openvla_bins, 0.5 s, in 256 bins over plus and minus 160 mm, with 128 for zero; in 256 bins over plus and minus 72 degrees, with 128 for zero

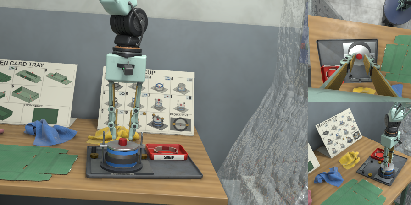R -98 90 1243, -7 98 19, -100 -7 -2, 37. Camera 451, 7 -98 -18

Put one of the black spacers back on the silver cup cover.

87 99 177 128 128 128 40
